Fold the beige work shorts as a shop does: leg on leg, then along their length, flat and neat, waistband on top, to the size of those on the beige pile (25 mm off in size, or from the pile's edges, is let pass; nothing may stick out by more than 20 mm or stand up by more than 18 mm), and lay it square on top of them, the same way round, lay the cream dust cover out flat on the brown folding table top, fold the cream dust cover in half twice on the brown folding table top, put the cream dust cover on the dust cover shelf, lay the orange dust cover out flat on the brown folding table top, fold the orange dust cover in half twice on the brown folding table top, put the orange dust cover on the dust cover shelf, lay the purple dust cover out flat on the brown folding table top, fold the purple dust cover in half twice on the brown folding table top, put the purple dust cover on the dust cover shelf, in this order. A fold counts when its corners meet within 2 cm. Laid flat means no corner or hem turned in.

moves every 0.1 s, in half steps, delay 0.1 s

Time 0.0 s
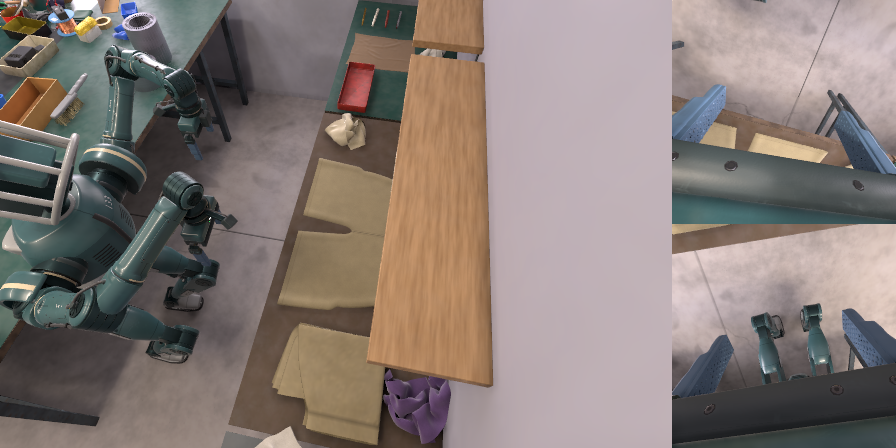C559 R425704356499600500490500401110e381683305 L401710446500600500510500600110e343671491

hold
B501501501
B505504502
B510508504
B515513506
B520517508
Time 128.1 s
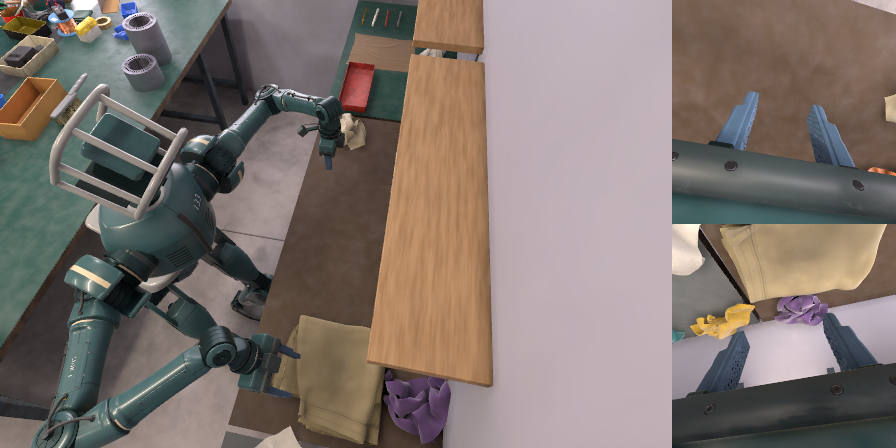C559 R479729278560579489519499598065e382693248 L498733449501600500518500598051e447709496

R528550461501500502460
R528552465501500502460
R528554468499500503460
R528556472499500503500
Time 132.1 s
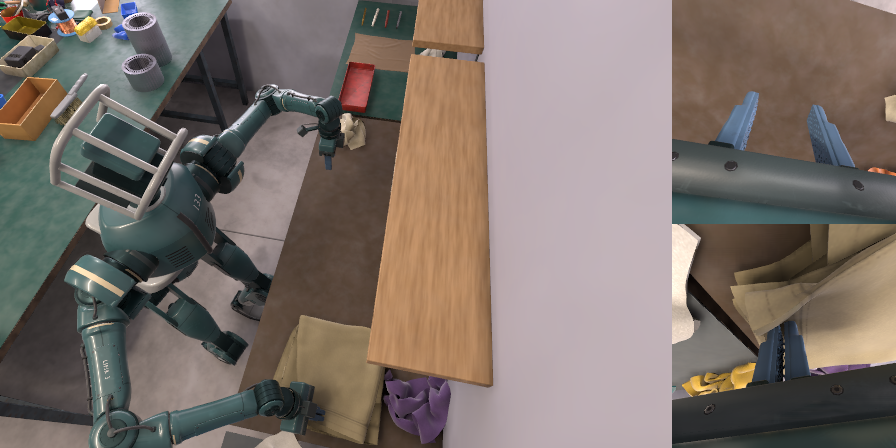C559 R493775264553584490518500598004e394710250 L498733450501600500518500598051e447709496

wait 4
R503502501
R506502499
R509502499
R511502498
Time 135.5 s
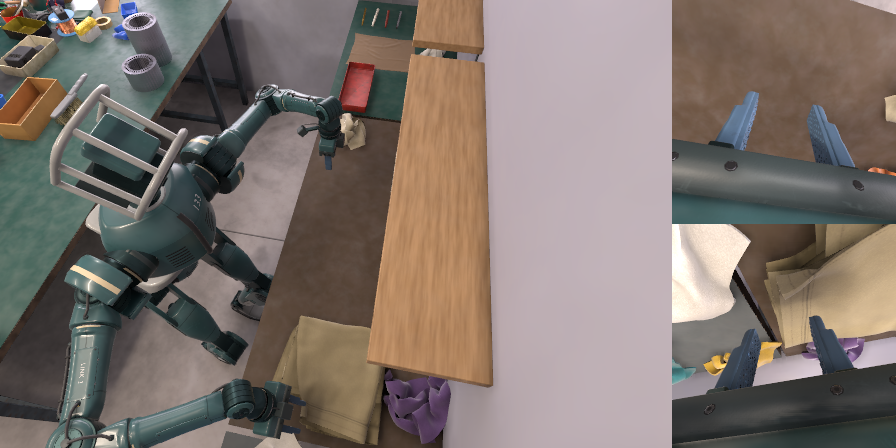C559 R479758262553584491518499598050e378705246 L498733450501600500518500598051e447709496

R500500500
hold
hold
R514500508500500500486
R530500520
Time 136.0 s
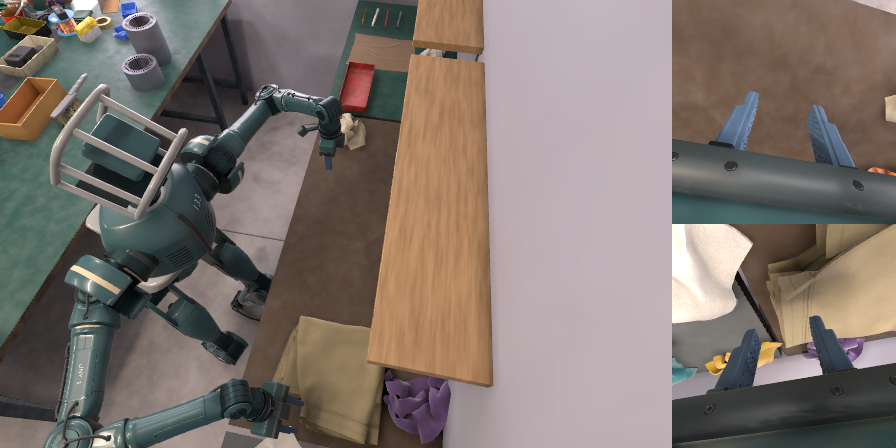C559 R479757262553584491519499598050e380704246 L498733449501600500518500598051e447709496

R546500531499500498500e550492510
R556500541
R563498545498500497500
R563500545
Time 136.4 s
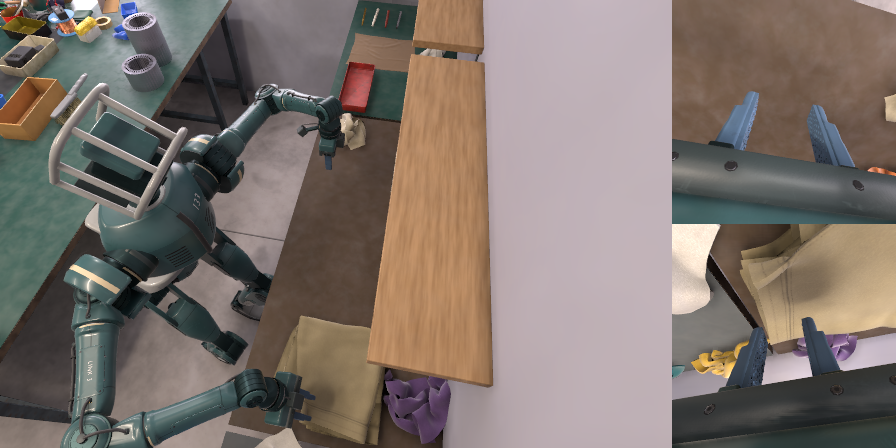C559 R490757270554584491518499598036e392704250 L498733450501600500518500598051e447709496

R564498544501500497500
R563500545501500497500
R563500545500500496500
R563500545
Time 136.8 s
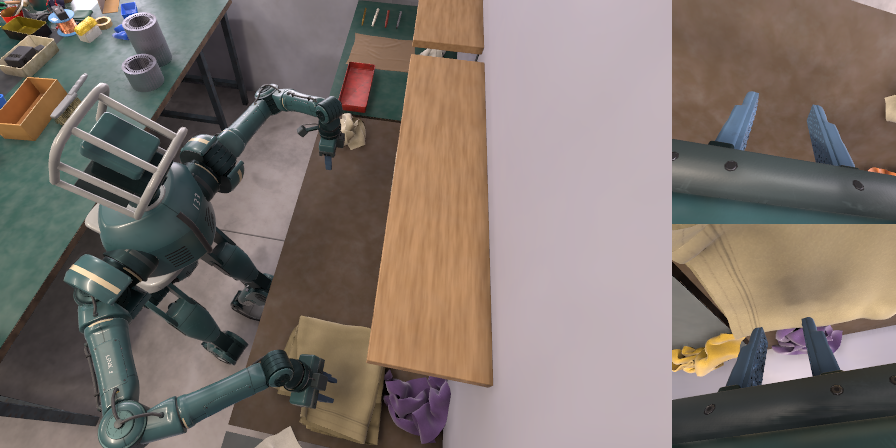C559 R503757279555583491518499598036e406705256 L498734449501600500518500598051e447709496

R563500545498498497500e559496542
R563502545
R562506543
R560512544
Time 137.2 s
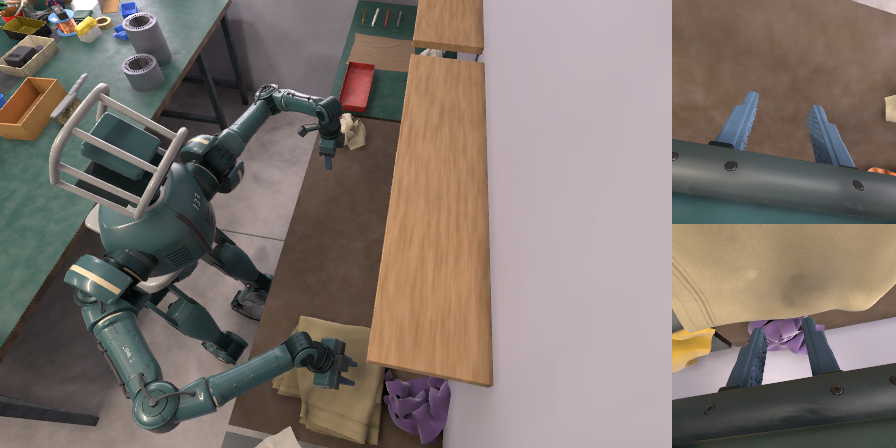C559 R517758289557582490518499598036e419705267 L498733450501600500518500598051e447709496

R558518545
R557524543
R552526537
R544524532
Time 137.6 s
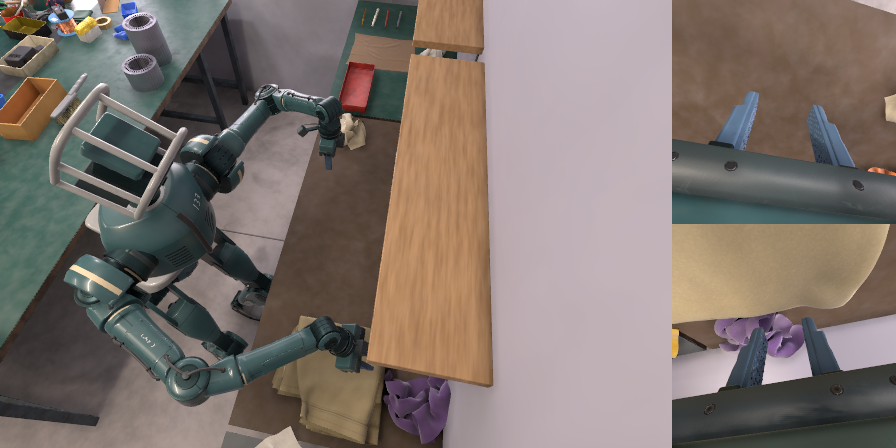C559 R530762299556582490517499598036e430709280 L498733450501600500518500598051e447709496

R534518522
R522512515
R510508506
hold
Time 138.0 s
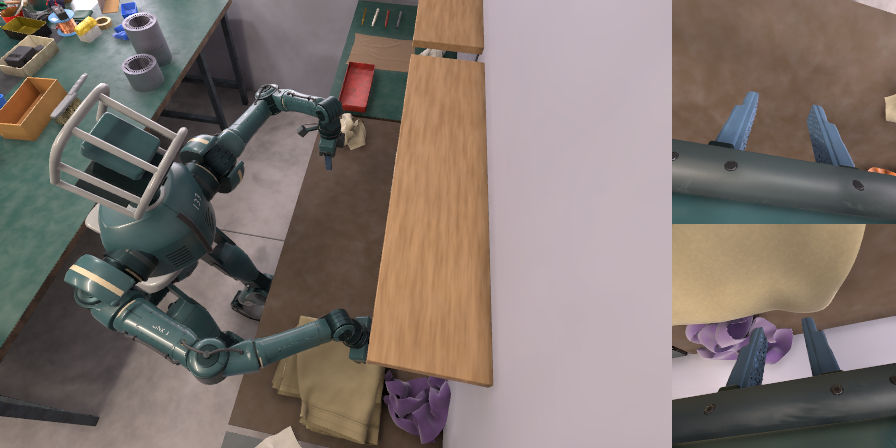C559 R536766304557582491517499598036e434711287 L498733450501600500518500598051e447709496

R500500500
hold
R500500500
R501504497
R500510493
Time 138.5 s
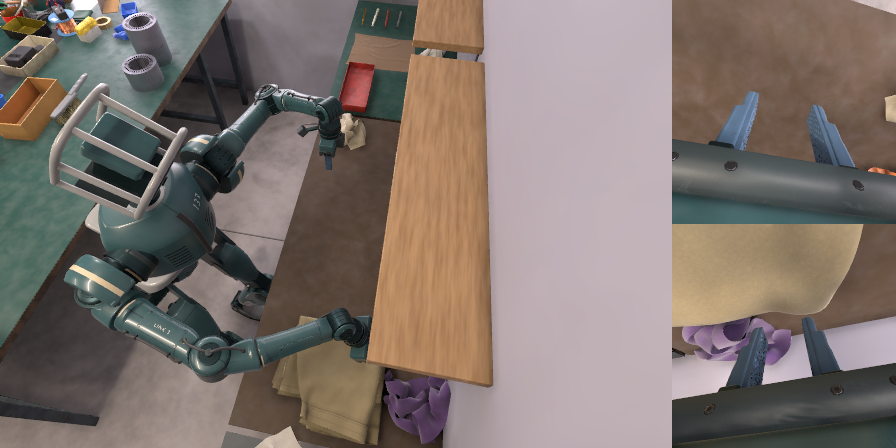C559 R536766304557582490517499598036e434712287 L498733450501600500518500598051e447709496

R499518491500502500500
R500522488
R501518490
R500512496
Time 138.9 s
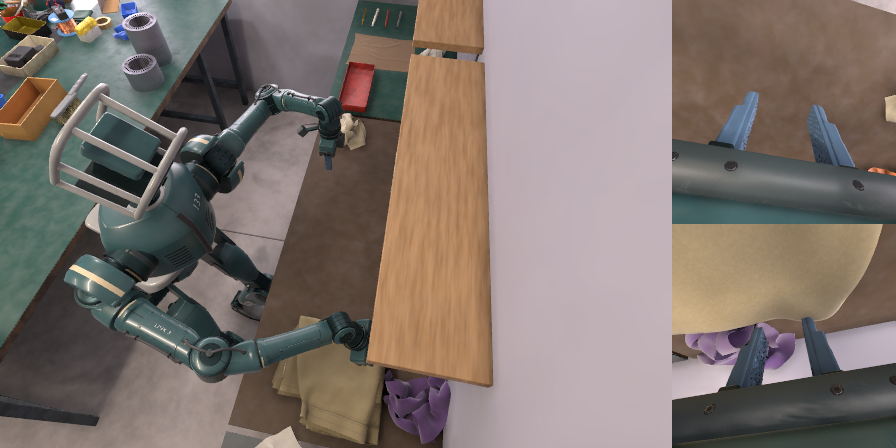C559 R536770301557582490518500598036e434714287 L498733450501600500518500598051e447709496

R499506498
hold
hold
hold
R500502500
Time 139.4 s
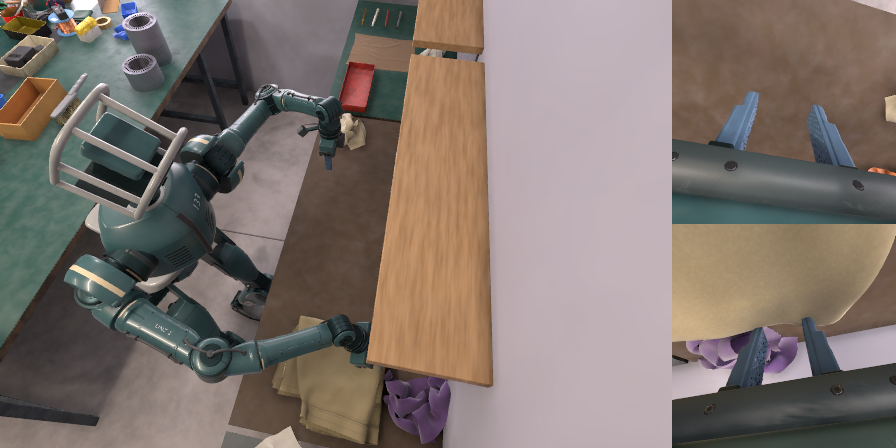C559 R536771301557582490518499598036e434714287 L498733450501600500518500598051e447709496

R500504500
R500506500
R500506500
R500508500
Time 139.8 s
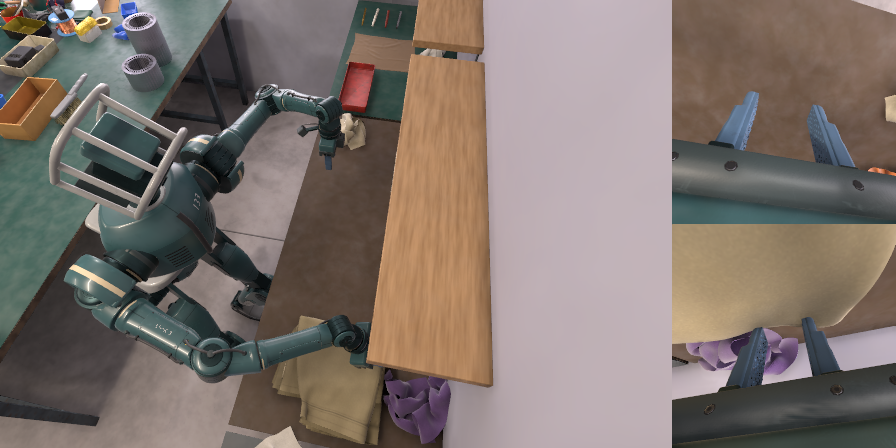C559 R536772301557582490518499598036e434715287 L498733450501600500518500598051e447709496

R501508502501500497500
R501506502
R500506500500500500500
R500508500
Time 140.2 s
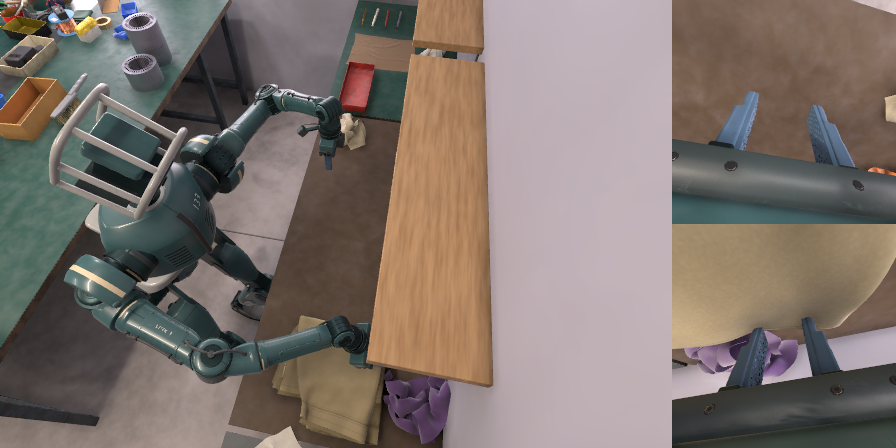C559 R536773301558581490518499598036e434715287 L498733450501600500518500598051e447709496

R500508500
R500508500
R500500500
hold
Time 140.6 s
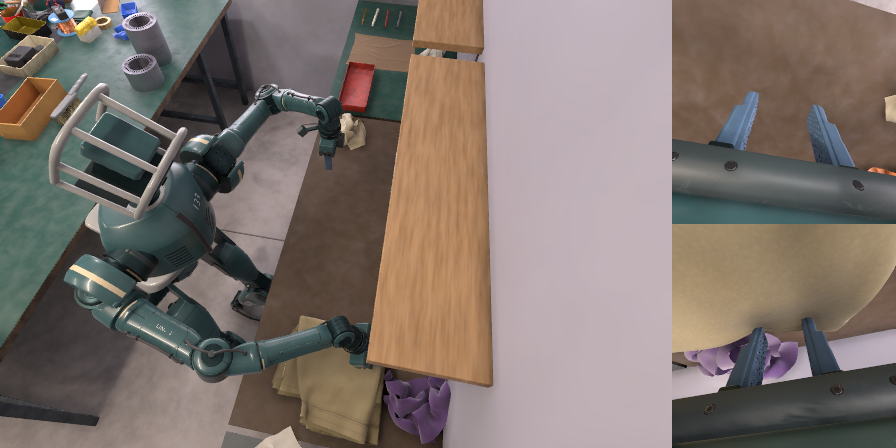C559 R536774301557581490518499598036e434716287 L498733450501600500518500598051e447709496

hold
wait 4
R501502497
R501504497
hold
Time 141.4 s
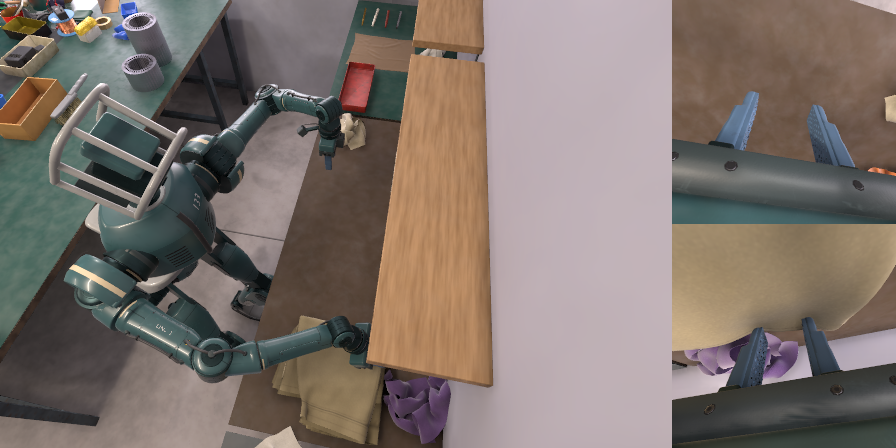C559 R536774301557581490518499598036e434716287 L498733450501600500518500598051e447709496

R500504500
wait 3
R500504500500500500497
hold
R500504500500500500497
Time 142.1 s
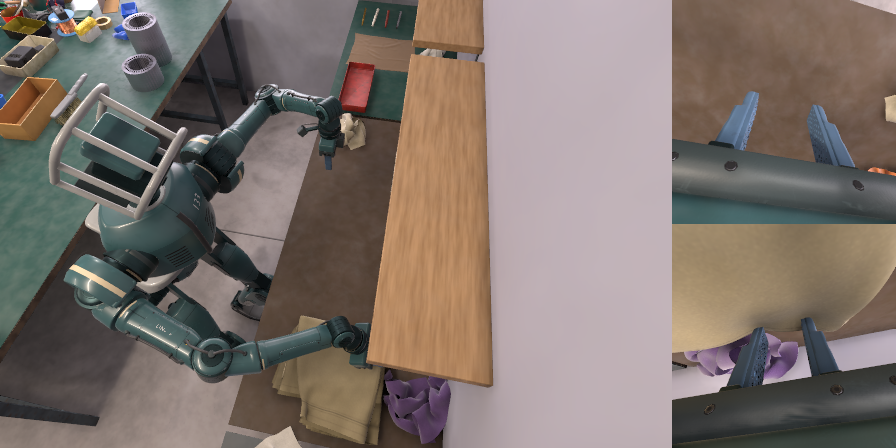C559 R536774301558581490518499598033e434716287 L498733450501600500518500598051e447709496

R501504502500500500497
R500504500500500500497
R500504500500500500497
R500504500501500502497
